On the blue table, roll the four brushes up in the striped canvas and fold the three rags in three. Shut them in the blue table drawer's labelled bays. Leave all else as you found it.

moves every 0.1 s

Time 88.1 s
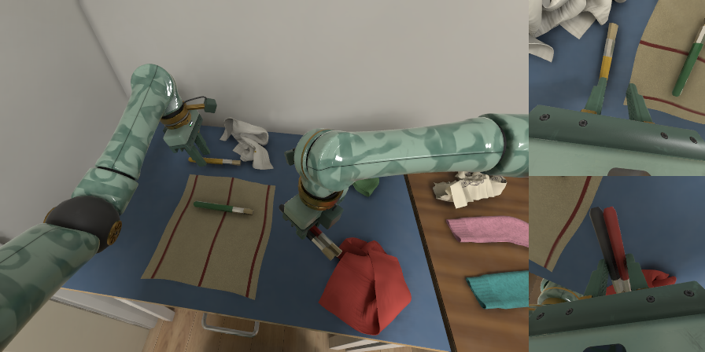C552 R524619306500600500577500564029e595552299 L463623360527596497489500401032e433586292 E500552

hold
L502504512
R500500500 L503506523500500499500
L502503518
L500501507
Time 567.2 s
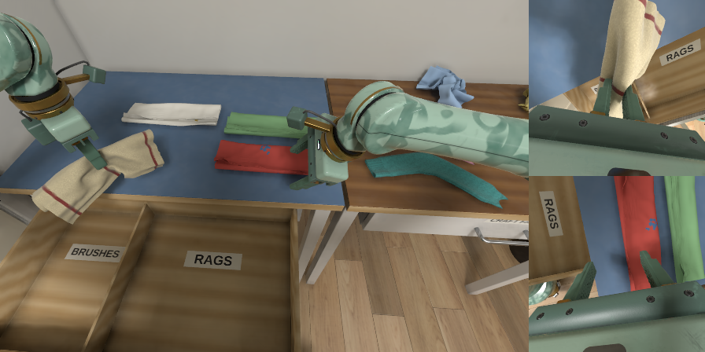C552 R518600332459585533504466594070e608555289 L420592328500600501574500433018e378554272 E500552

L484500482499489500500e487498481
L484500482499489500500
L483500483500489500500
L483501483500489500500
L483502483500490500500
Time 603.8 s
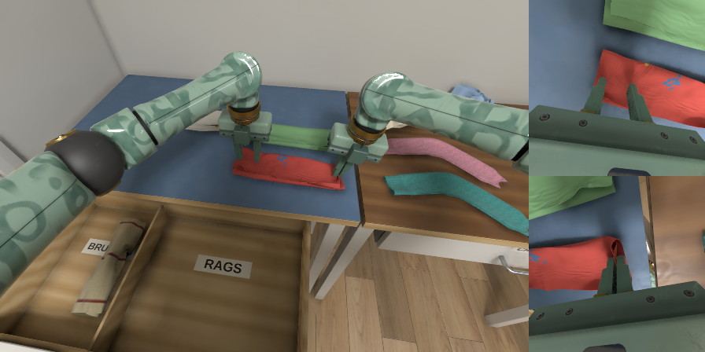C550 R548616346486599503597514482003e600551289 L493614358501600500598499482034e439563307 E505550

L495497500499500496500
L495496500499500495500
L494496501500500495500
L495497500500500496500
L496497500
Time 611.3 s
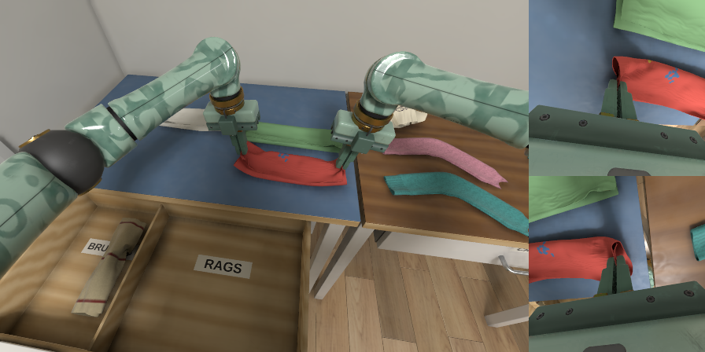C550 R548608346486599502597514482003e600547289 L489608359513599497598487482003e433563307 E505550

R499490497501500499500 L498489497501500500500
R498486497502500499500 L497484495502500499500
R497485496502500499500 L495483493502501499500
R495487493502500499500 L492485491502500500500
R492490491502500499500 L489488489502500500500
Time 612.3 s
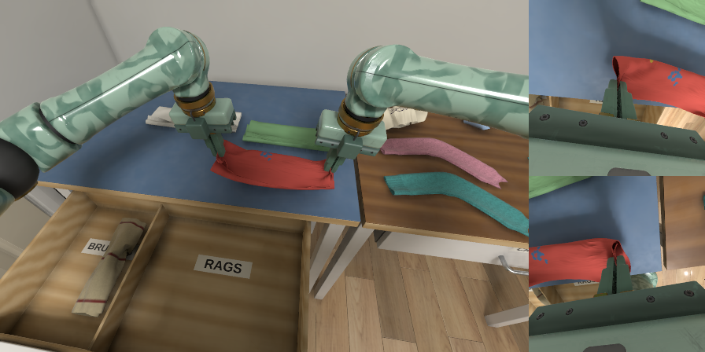C550 R537600336490599510598512484003e601541289 L476599347513599506598488482003e413561303 E505550

R481500483502500499500 L481499483502500500500
R481500484501499499500 L481499483502500501500
R482500484502499499500 L481500483502499501500
R482500484502500499500 L481500483
R482499484502500499500 L481499483502500501500e480502486
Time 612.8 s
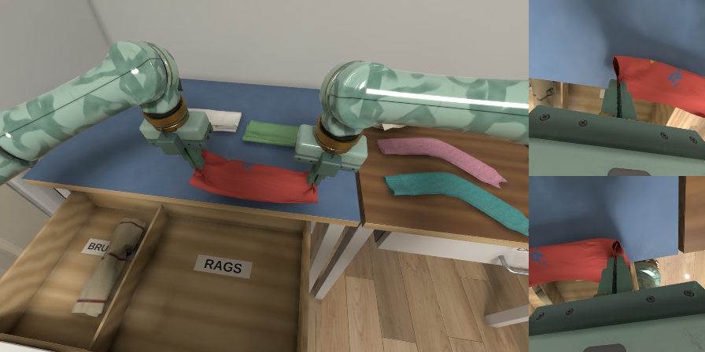C550 R526600328491599514598511485003e597540292 L466599338513599510598489483003e400561296 E505550

R482499484502499498500 L481499483502500501500
R482500484 L481500484502499501500
R482501484502500499500 L481501483502499500500
R482502484502500499500 L482501483502500500500
R483503484502499499500 L482503483502500501500
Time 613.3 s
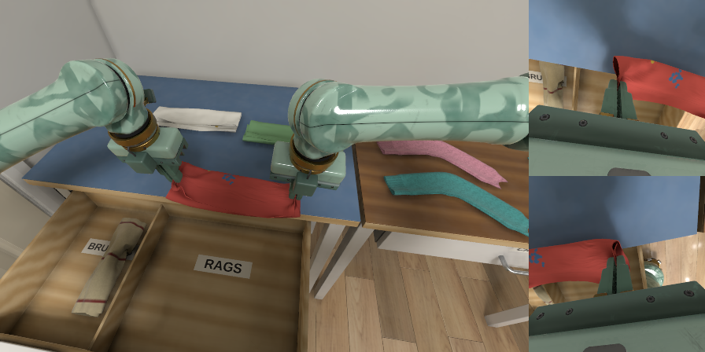C550 R516601320493598517599509486003e590537295 L456599329512598514598490483003e388561287 E505550

R484505484502499498500 L483505484502499501500
R486508484502500497500 L485508484501499501500
R487509485501501497500 L486510484501500501500
R488512485501501497500 L487512485501500501500
R489514485501500496500 L488514486502500502500
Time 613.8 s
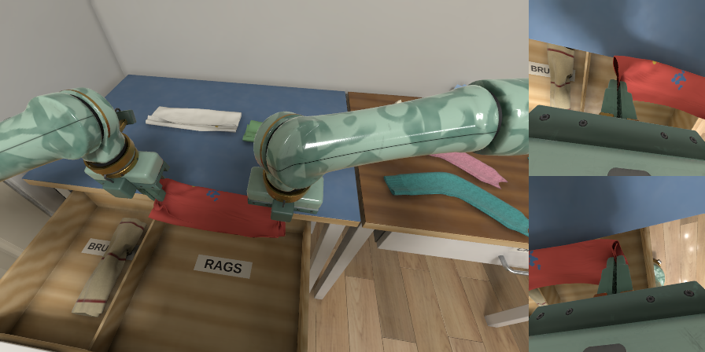C550 R509606312498598520599504486003e581537298 L448605321510598517598493483003e380561277 E505550

R491516487501500496500 L490516487
R492518489501501497500 L492518488502499501500
R494520490501501497500 L493519490502499501500
R495520493501501497500 L494520492
R497521495501500497500e489516501 L496522495501500501500
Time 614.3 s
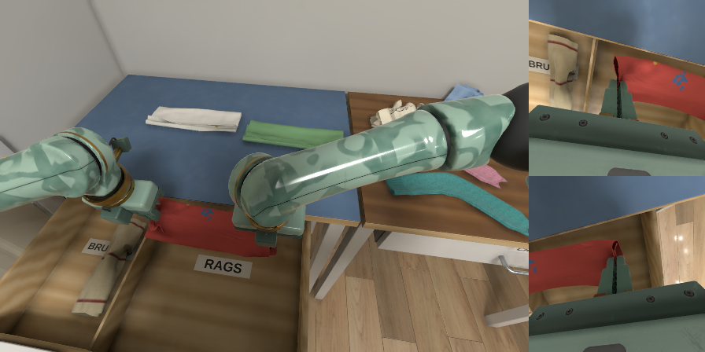C550 R505616307505598521599499484003e572541300 L444615316509598520599495484003e376563270 E505550

R499523497501500498500 L498523497502500501500
R500524499501500498500 L499524499502500501500
R500523500501501498500 L500523500
R500519499501501498500 L500519500501500501500
R500513499 L500513499
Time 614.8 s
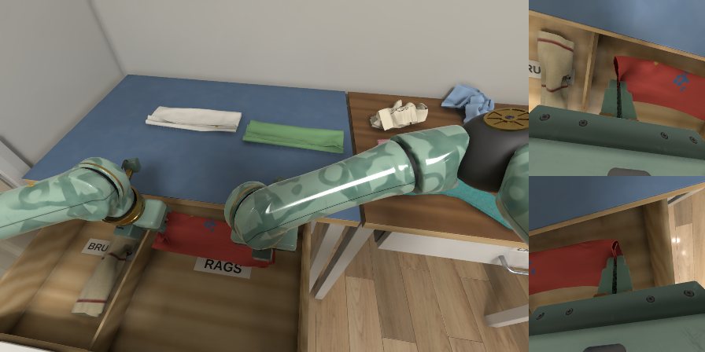C550 R505628306509597522599495484003e568550299 L444627315507597522599496484003e377568267 E505550

R501506500501500499500 L500507499501500500500
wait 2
R500500499
hold
R500501499 L500501500
R500503500 L500504500
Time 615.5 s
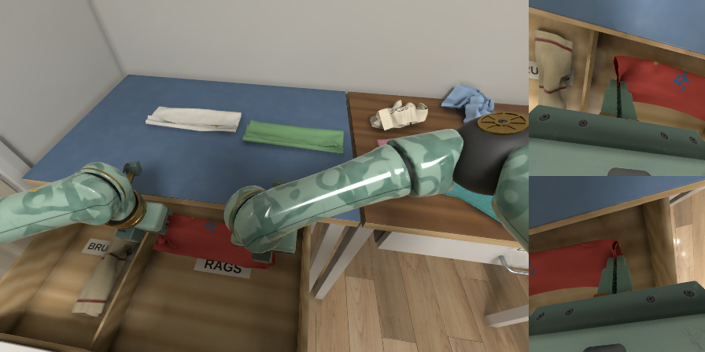C550 R505629306509597523598495484003e567551299 L444628315507597523599496483003e377569267 E505550

R501508501 L500508501501499500500
R501512502 L500511502
R501513503501499500500 L500513502
R501514503 L500514503501499500500
R501513504501500500500 L500513504
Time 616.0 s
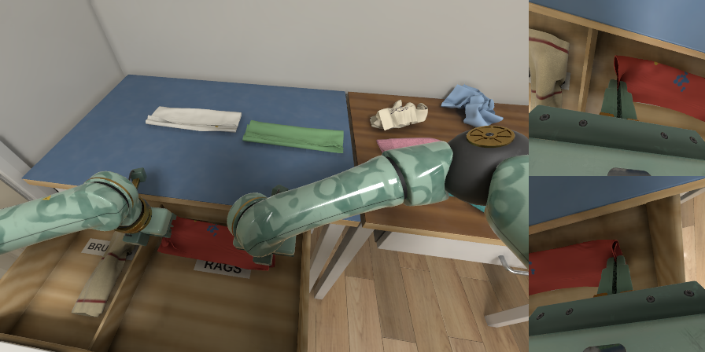C550 R505636307509597524599495484003e567556298 L445635317507597524599496485003e378572266 E505550

R501512506501500500500 L501512506502500501500
R502512508501500500500 L501512508
R502511510502500500500 L501511509501500500500
R502511509 L502510509
R501511507 L501511507501500500500
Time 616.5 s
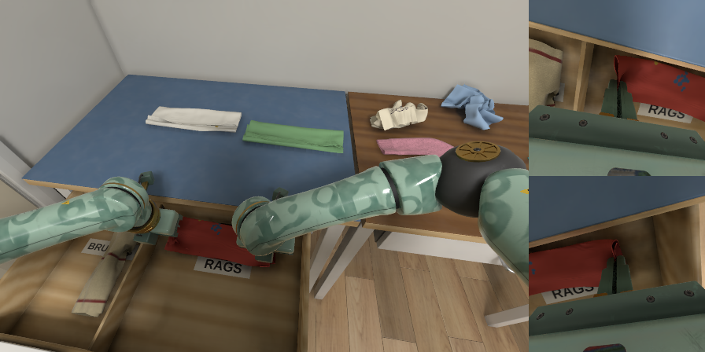C550 R506642312509596526599495484003e567560297 L445641321507596526599497484003e381576268 E505550

R501512505 L500513505
R501513502 L500513503501499500500
R501512501 L500512501
R500510500 L500510500
R500506500 L500506500
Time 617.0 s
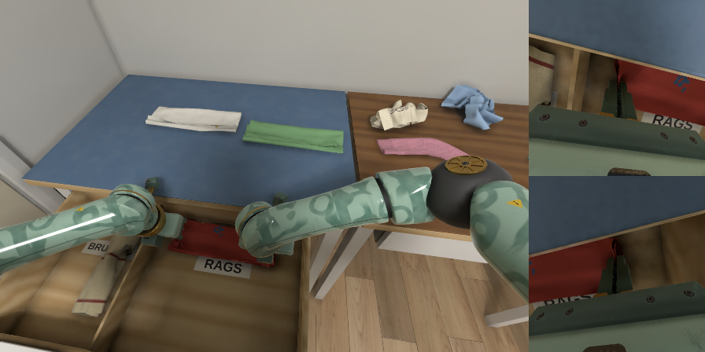C550 R506649313509596526599495484003e566565296 L446648323507596527599497485003e383579267 E505550

R500502500 L500503500
hold
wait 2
R500500499
R500501499 L500500500
R500502500 L500501500
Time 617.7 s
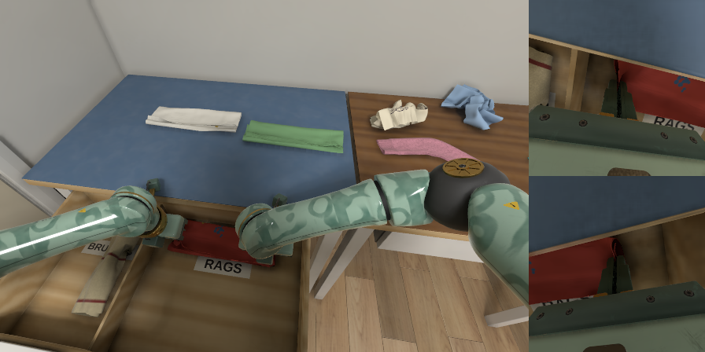C550 R506650313509596526599495484003e566566296 L446649323507596527599497485003e383580267 E505550

R501502500 L500502500
R501502500 L499502499
L499502499
R500502499 L500502500
R500502499 L500502500
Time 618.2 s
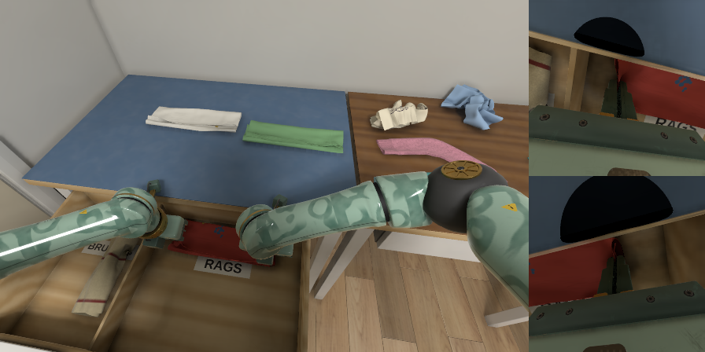C550 R506651314509596526599495484003e566566295 L445650323507596527599497485003e384580267 E505550

R500502500 L500502500
R500500500 L500499500
hold
hold
hold
hold
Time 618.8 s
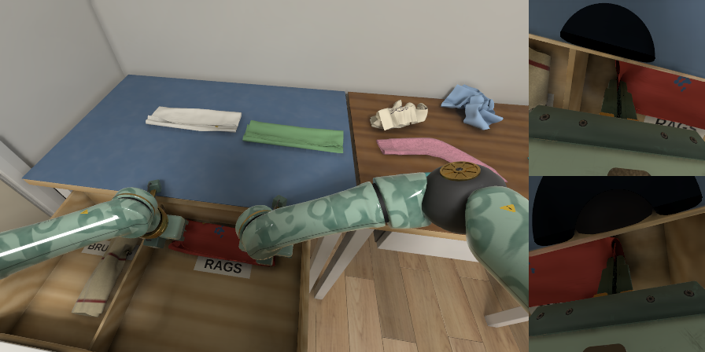C550 R506652313509596526599495484003e566567295 L446650323507596527599497485003e384581267 E505550

hold
R501498500501500500523 L499499499500501500523
R502496500 L499498499
hold
R500498500 L500498500
hold
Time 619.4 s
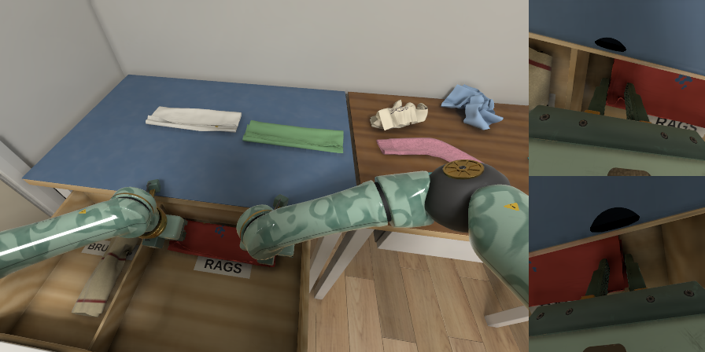C550 R506651314509596527599495484026e566566296 L445650323507596527599497484026e383580267 E505550

hold
hold
R502497499 L499497499
R503495498 L497495499
R504492497 L496492499500500499500
R505490497 L496489498
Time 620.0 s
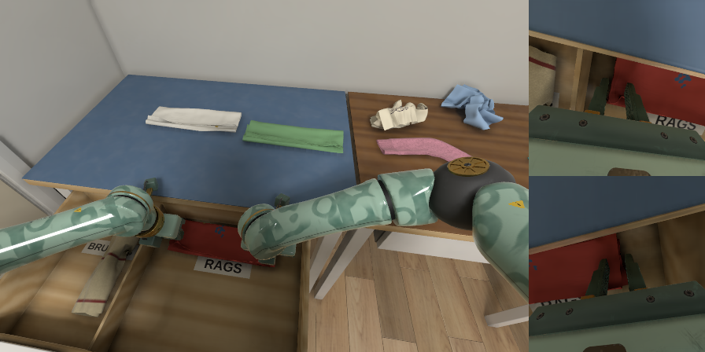C550 R507649313509596527599495484026e568565296 L444648322508596527599496484026e382579267 E505550

R504488497 L496487498
R503487496 L497487497
R502487495500500499500 L497487497
R501488495 L497488497
R501490497 L498490497
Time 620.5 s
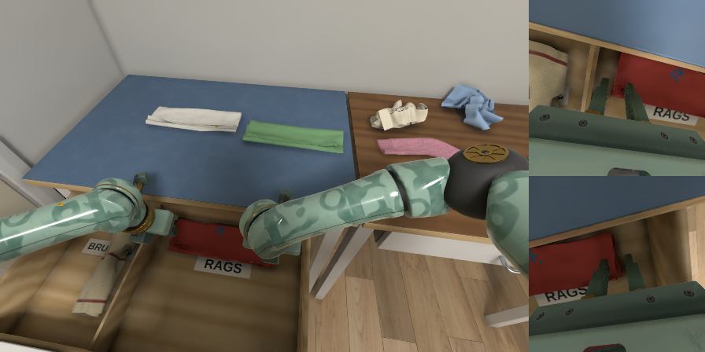C550 R509642311510596527599495484026e570560297 L442641321508596527599496484026e379575266 E505550

R501493498 L498493497
R501496499 L499496498
hold
hold
hold
R500492497500500500512 L500491497500500500512
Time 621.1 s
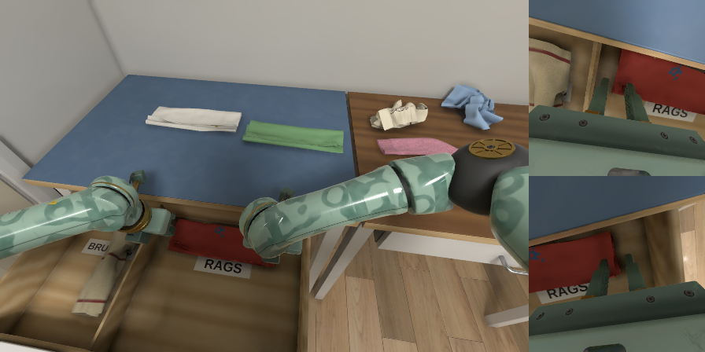C550 R509640311510596527599495484026e570559297 L442639321508596527599496484026e378573265 E505550

R499482494499500500500 L499481495
R499471491498500500500 L499470492499501501500
R499464490498500501500 L499464491498501501500
R501460493498500502500 L501460493497500500500
R503460496498500502500 L503460497497500500500
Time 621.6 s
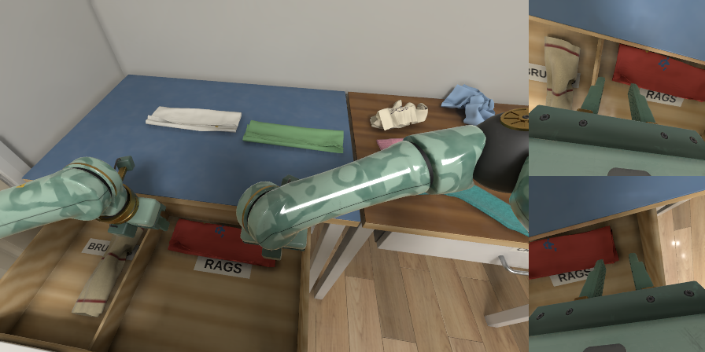C550 R509625307508597524599496484038e572548299 L442624317508597524599496484038e375566266 E505550

R506461501498499503500 L506460502497500499500
R508462506498499505500 L508461506
R511466511498499505500 L512465510498501498500
R513471516498499504500 L515471515498501498500
R516479522499499504500 L519479522498500498500
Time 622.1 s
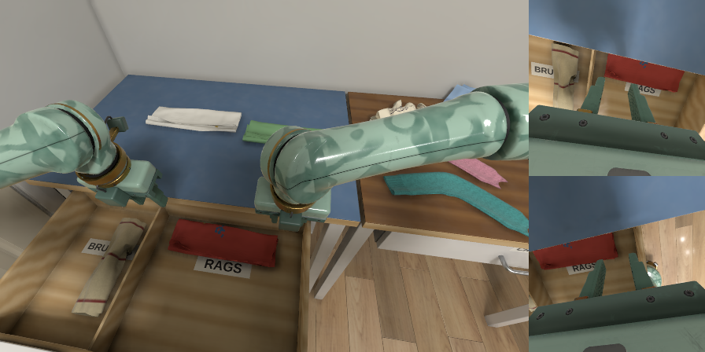C550 R514606311500598521599503486038e584536297 L447605321510597520598493483038e378561275 E505550

R520485528500499504500 L523486527499500498500
R522490531501499503500 L525490530500500498500
R523492533501499503500 L525491531500499498500
R522492533500499503500 L525492531500499498500
R523492533500499503500 L526492531500500498500
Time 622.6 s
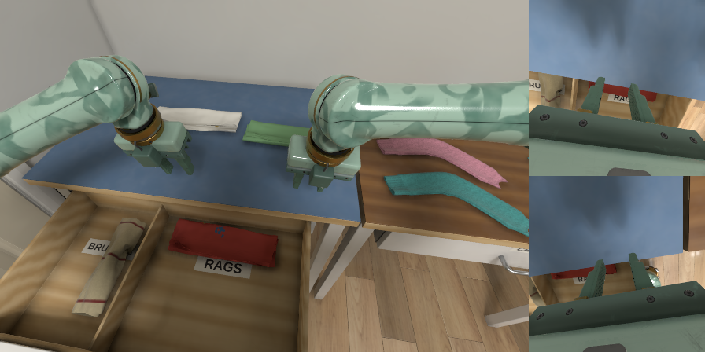C550 R525600328493597522599509488038e596537292 L460599337513597519598490484038e392562290 E505550

R523492533501499503500 L526492531501500498500
R522492532501499503500 L524492530501500498500
R518493526501499502500 L520494525501500498500
R513495518 L514496518
R506497509 L507497509
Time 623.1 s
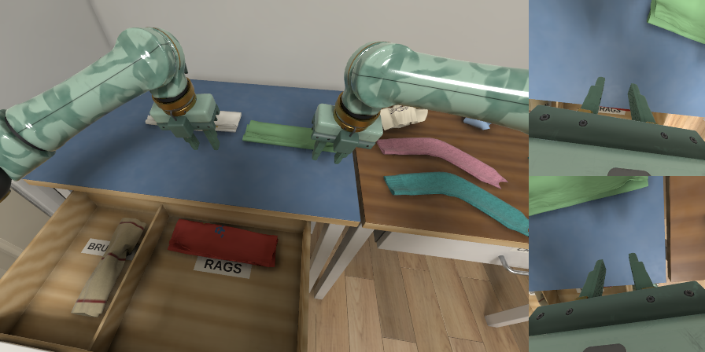C550 R536597343489597522599513490038e601539290 L471596351516597519598487484038e405561299 E505550

L502498503
hold
hold
L500500499 B500500499
B502504490
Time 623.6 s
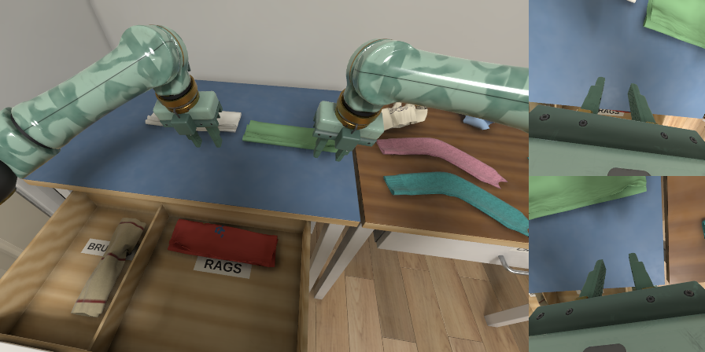C550 R536597344489597522599513490038e601539290 L472595352516597519598487484038e406561299 E505550

B504510475
B506513466
B505511471
hold
hold
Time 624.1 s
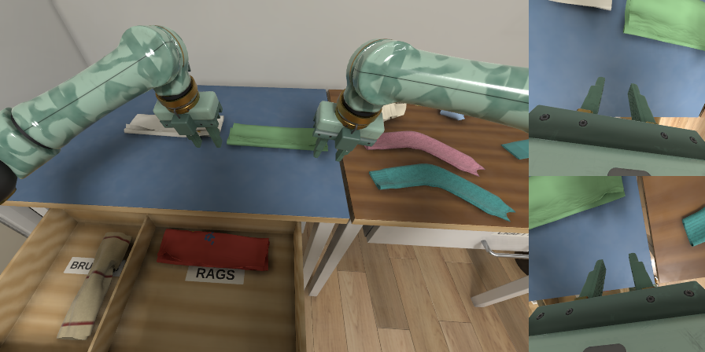C550 R537597344489597522599513490038e601539289 L472596352516597519598487484038e406561300 E505550

hold
hold
hold
hold
hold
R500503500 L500503500e497497502
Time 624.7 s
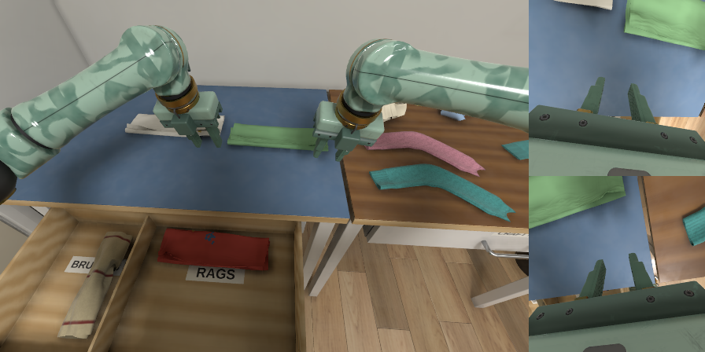C550 R536597344489597522599513490038e601539290 L472595352516597519598487484038e406561300 E505550

R500512500e502513503 L500512500e494497504
R500520500499500500500e503521505 L500520500499500500500e492501506
R500523500e504523506 L500522500e492505507
R500519499e505521507 L500519499e492506507
R500511499501500500500e505516506 L500511499501500500500e493504507
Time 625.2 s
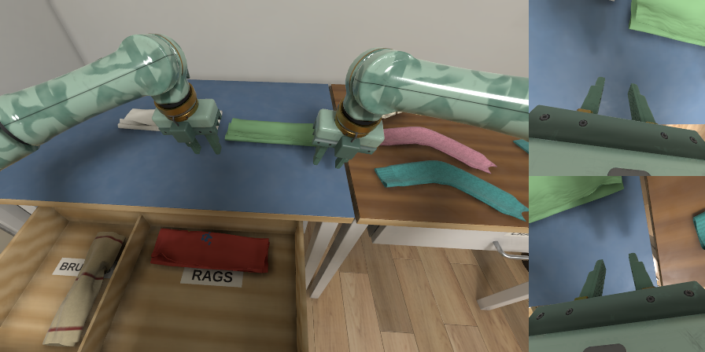C550 R536598340489597521599513490038e602542288 L471597348516597518598487484038e402555299 E505550

R500502499 L500502498e495497504
hold
L500497499
hold
hold
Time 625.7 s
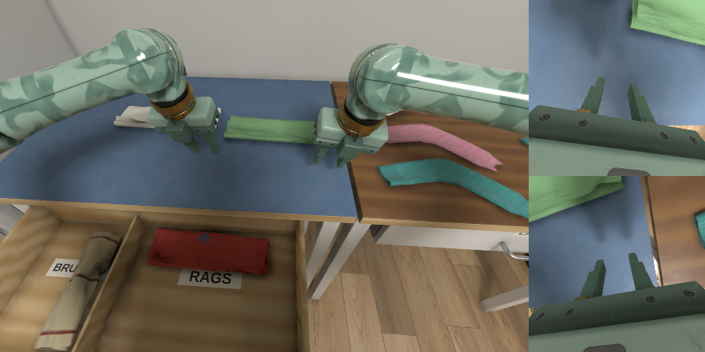C550 R536596338489597522599513490038e602540287 L471595346516597519598487484038e401550298 E505550

R501500506 L502500505
R503499512 L503500512
R505500521499499500500 L505500520499499500500
R505500527 L507500525
R505500530499499500500 L508500527499499499500
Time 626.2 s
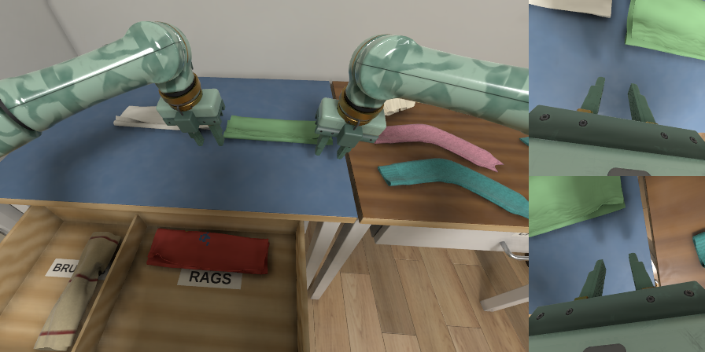C550 R538596346489597521599513491038e599541289 L473595354516597518598487485038e406550301 E505550

R506499530 L507500527499499499500
R507499530500499501500 L507500528499499500500
R506499530500498501500 L508501528499499500500
R506501531 L508502528499498500500
R505502532500499500500 L507503529
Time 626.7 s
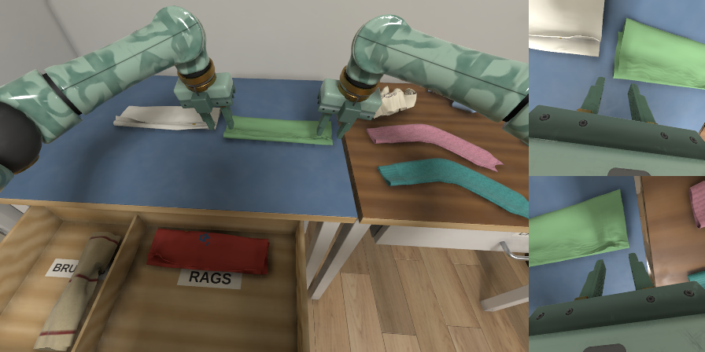C550 R541596361488597519599514493038e589543294 L477596368516598515598486487038e421550306 E505550

R505505530499500500500 L507506528499499500500
R504508526498500500500 L506509525498500500500
R503509520 L505510519
R502507514500500500500 L503509513499500500500
R501503507500500500500 L501504507
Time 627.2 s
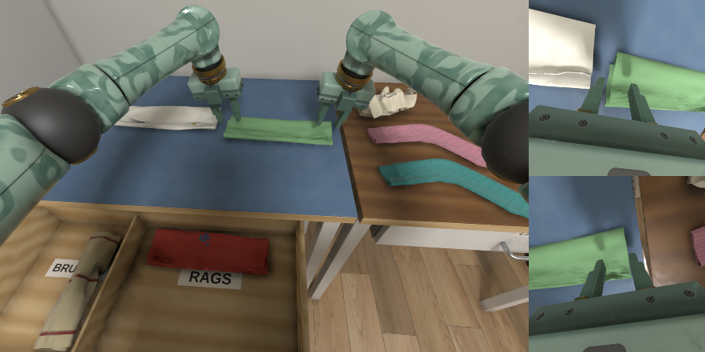C550 R544601375487598515599514493038e573545298 L480600381516598512598486488038e439549309 E505550

hold
L500499500
hold
R500500499 L500501499
R501504498500500499500 L499504498500500501500
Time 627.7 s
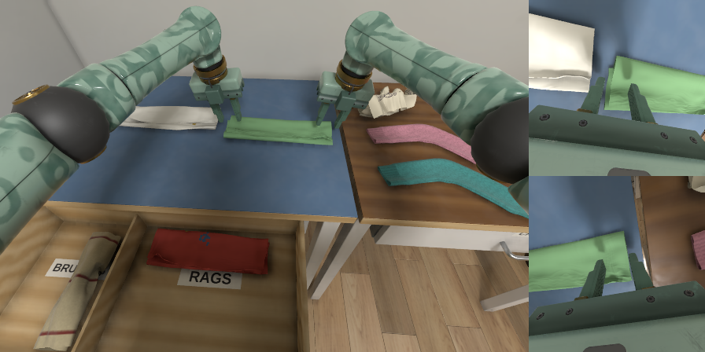C550 R544601375487598515599514493038e571545298 L480601382515598512598486488038e441549309 E505550

R501508497499500498500 L499507497500499502500
R501509496499501498500 L499509496499499502500
R500508496499501498500 L499509497
R500505497 L500506498500500501500
hold
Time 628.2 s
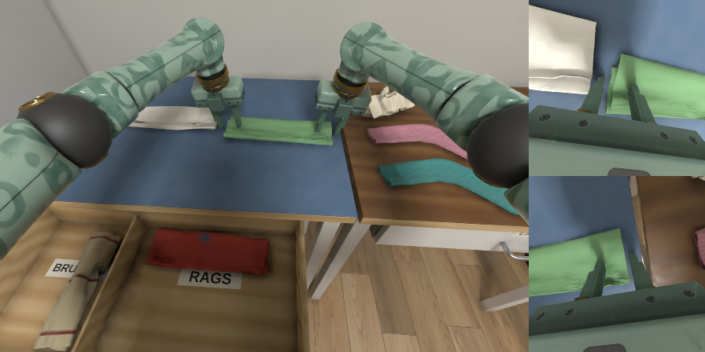C550 R544606374490599513599511492038e571547298 L480605381513599511599489489038e441551309 E505550

hold
hold
R500500500
R500501500 L500501499
R500501500 L500502499
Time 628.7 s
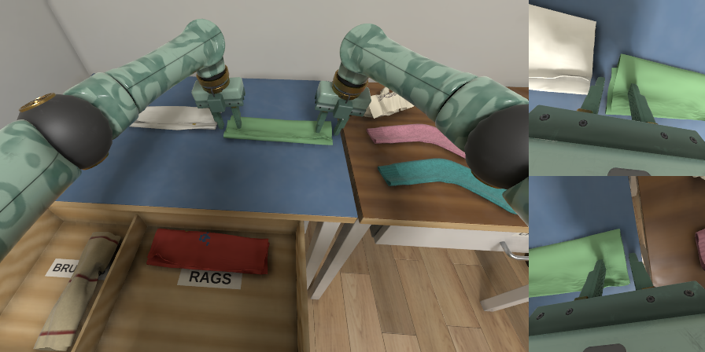C550 R544606374490599513599511492038e571547298 L480605381512599512599489489038e441551309 E505550

R499502500 L500502500
R499502500
R499502500
R500502500
R499502500 L502503500
R498502501
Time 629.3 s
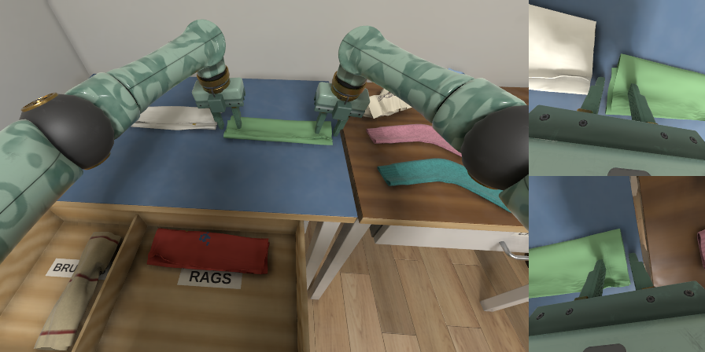C550 R544607374491599514599510492038e570547298 L480605381512599512599489489039e442551309 E505550

R497502501 L503502499
R496502501 L504502499
L505502499
R495501500 L505502499499500499497
R495501500 L505502499
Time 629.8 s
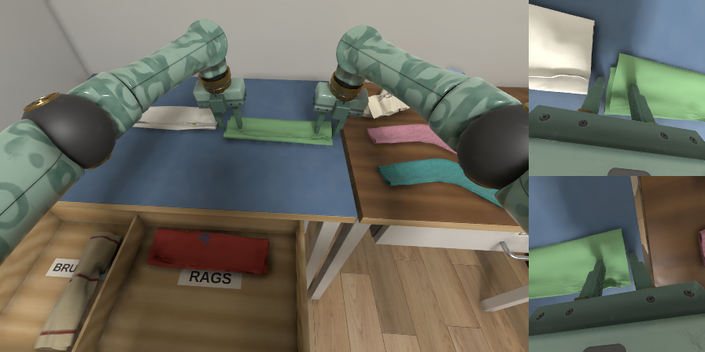C550 R543607374492599513599510491038e569547298 L481605381512599511599490490037e442551309 E505550

R495501501 L505502500500500499500
R495501501500500501497 L505502500
R496501500500500501496
hold
R500501500500500501503
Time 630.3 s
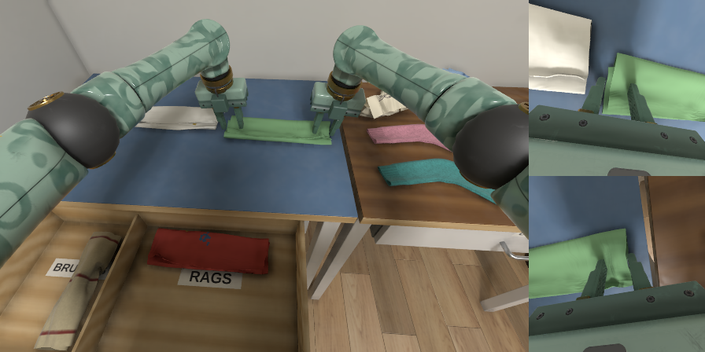C550 R542607374491599513599510491034e568547298 L482605381511599511599490490037e444550309 E505550

hold
L503502499
hold
hold
R501501500501500500496 L503502500500500499496
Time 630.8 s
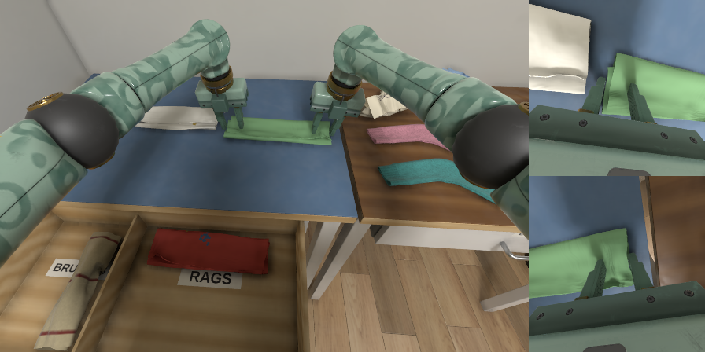C550 R541607374491599513599511492037e567547298 L482605381511599512599490490037e443551309 E505550

R501502500
R500502500500500500496 L503501499500500499496
L503502499
R498502501500500500496 L502502500500500499496
L503502500
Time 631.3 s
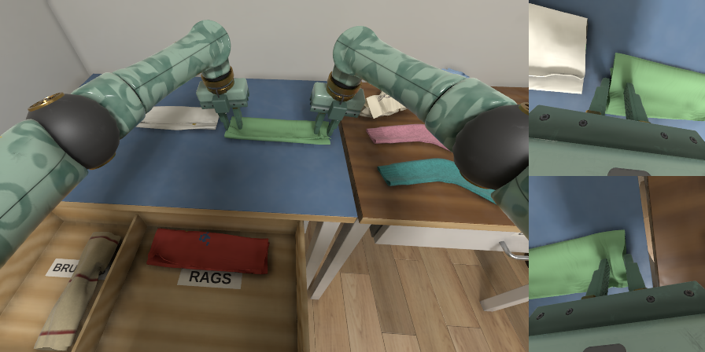C550 R541607375491599514599510492025e567547299 L482606381512599512599489490025e443551309 E505550

R498501500500500501496 L503502500500500499496
R497501500
R498502500500500501496 L502502500500500500496
hold
R499501501500500500496 L502501500500500499496
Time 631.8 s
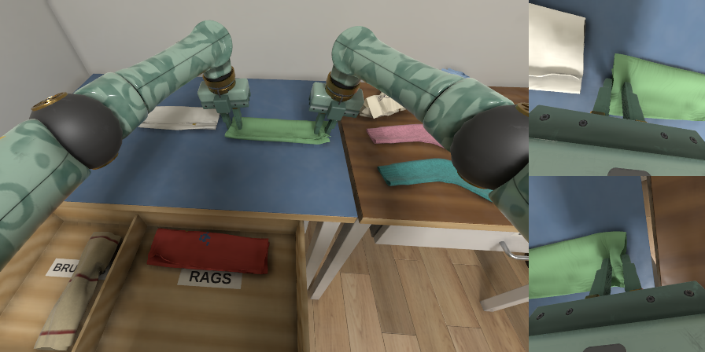C550 R541607375491599513599511492018e567547299 L483606381512599511599490490018e444551309 E505550

hold
R500502500500500500496 L500502500500500500496
hold
R500502500500500500497 L500502500500500500497
R500502500
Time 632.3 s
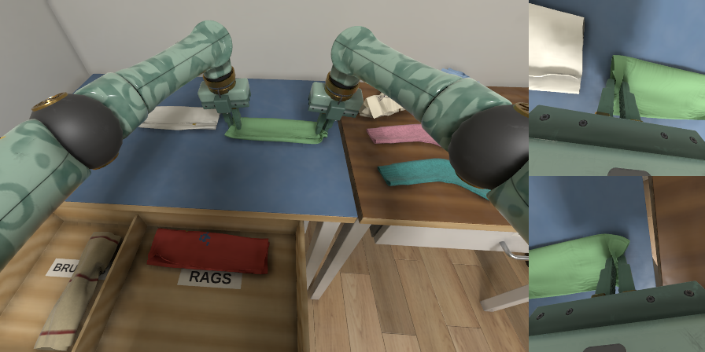C550 R540607375490599514599511492007e566547299 L483606381512599511599489490010e444551309 E505550

R501502500500500500497
hold
hold
R501500499 L500500500
R501498499 L500498500
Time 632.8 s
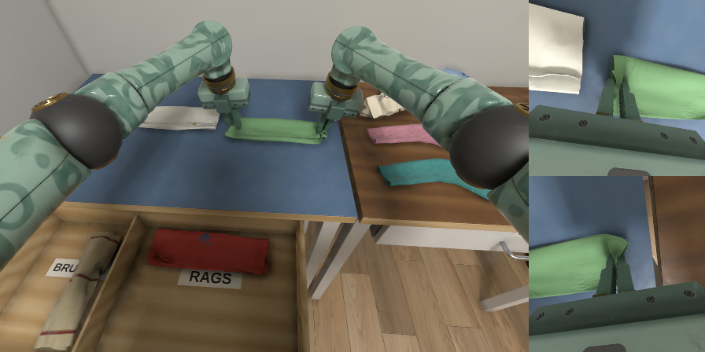C550 R540607375490599514599511492005e567547298 L483606380512599511599489490010e444551309 E505550

R501494499500500500505 L500495499500501500500
R501491499 L500492498
R500490497499499500500 L499490498
R500490496 L499490497
R500490496 L499490496
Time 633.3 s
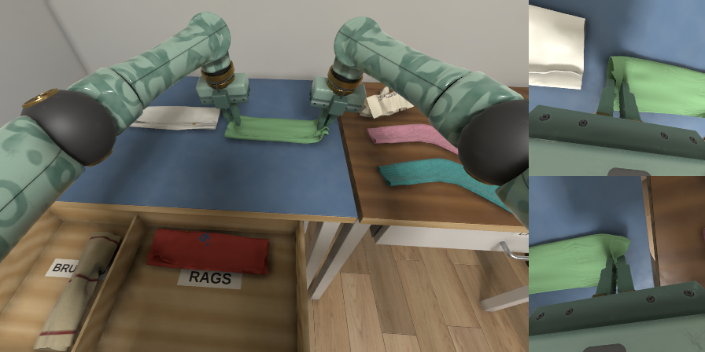C550 R540603374490599513599511492005e568546298 L483602380513599511599489489010e442549309 E505550

R500490495 L499490495
R500490495 L499491495
R500491495 L499491495
R500491495 L499490495
R500491495 L499490496
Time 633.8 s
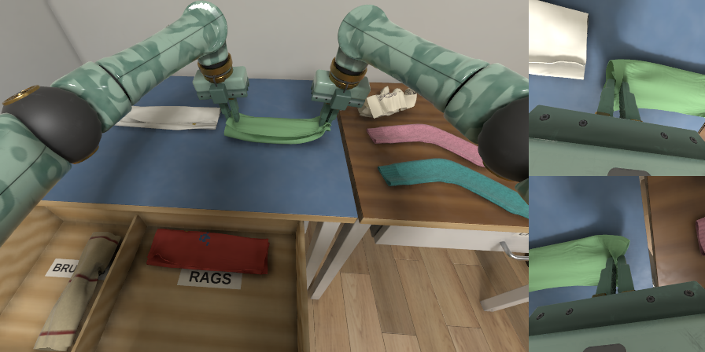C550 R540598372490599513599511492005e573544298 L483597377513599511599489489010e438548309 E505550

R500492496 L499492496
R500495497 L499495497
R501497498 L500497498
hold
hold
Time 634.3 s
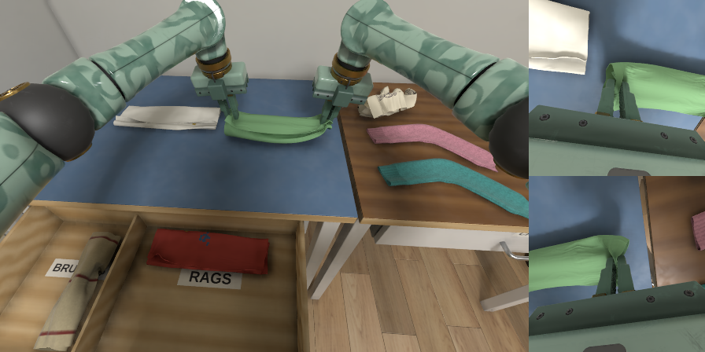C550 R540596371490599513599511492005e575543298 L483595376513599511599488489010e436548309 E505550

R500499499
R499499498 L499500499
R498499495 L498499495
R497499490 L496498490
R495498483 L494497483
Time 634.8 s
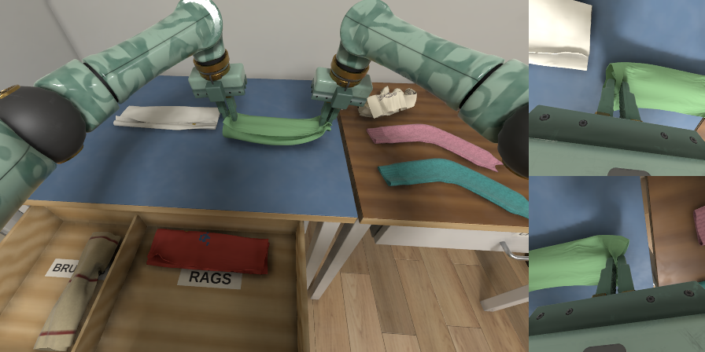C550 R539596369490599513599511492005e577543297 L482595374513599511599488489010e433548309 E505550

R493498478 L492497479500500501500
R492498476 L491497477
R492498476 L491497476
R493497476 L491497475
R493497477 L492497476
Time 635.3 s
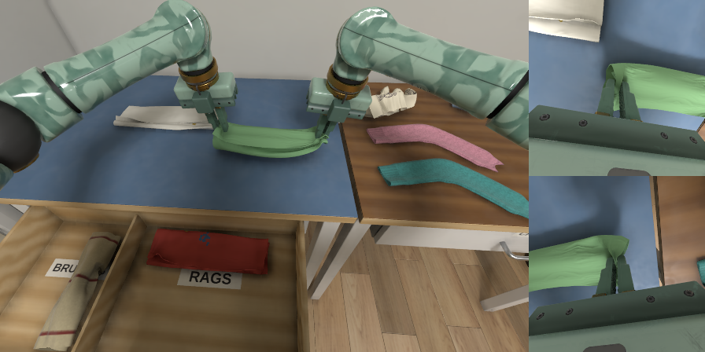C550 R535594356490599513599512492005e587543294 L477593361512599512599489489010e419550306 E505550

R493497477 L492497476
R492498477 L491497476
R492498476 L491497476
R492498477500500499500 L492497477
R495498481 L493498481
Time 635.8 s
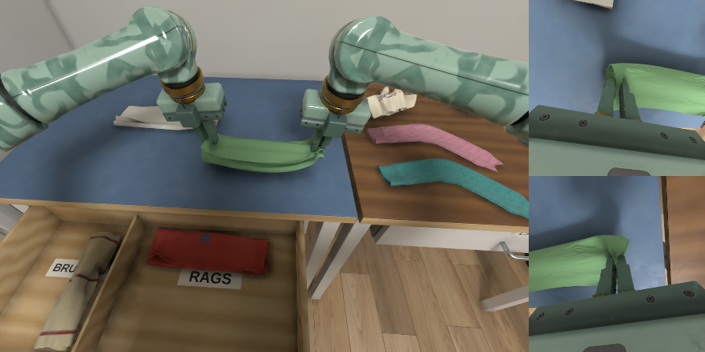C550 R530593344490599514599511492005e592541293 L473592349513599511599489489010e408549302 E505550

R496498487 L495498487
R498499493 L497499493
hold
hold
hold
R500496499e499493499 L500496499e500493500
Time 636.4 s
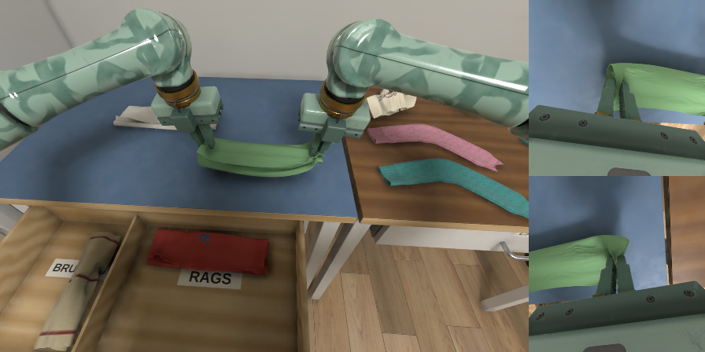C550 R529593342490599513599511492005e593540292 L472592347513599511599489489010e405549301 E505550

R500488499e498484497 L500488499e500482498
R500479499e497477494 L500479499501499500500e501472495
R500473498501500500500e496473492 L500473498e502467494
R500472498e496473492 L500472498e503467494
R500477499e495476493 L499476499e504472494
